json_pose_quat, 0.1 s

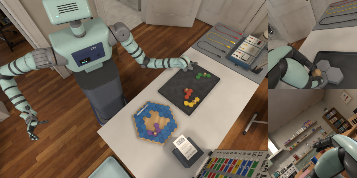R 336 -421 147, 58 80 13, 77 -59 22, 81, tips 13 -10 103, 18 89 104, 3 90 105. L 329 661 35, 22 37 -90, 85 -52 0, 4, tips 13 -27 104, 13 -49 105, 6 -37 59. Base. Camera 795 -47 930, -47 22 -85, 48 87 -4
{"right": {"position": [0.336, -0.421, 0.147], "rotation": [0.264, -0.550, -0.365, -0.704], "gripper": 0.081, "thumb": [0.013, -0.010, 0.103], "index": [0.018, 0.089, 0.104], "middle": [0.003, 0.090, 0.105]}, "left": {"position": [0.329, 0.661, 0.035], "rotation": [0.111, -0.850, -0.478, -0.193], "gripper": 0.004, "thumb": [0.013, -0.027, 0.104], "index": [0.013, -0.049, 0.105], "middle": [0.006, -0.037, 0.059]}, "base": [0.000, 0.000, 0.000]}

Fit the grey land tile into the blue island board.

{"left": {"position": [0.329, 0.661, 0.047], "gripper": 0.000, "thumb": [0.014, -0.034, 0.102], "index": [0.014, -0.042, 0.103], "middle": [0.006, -0.037, 0.057]}}
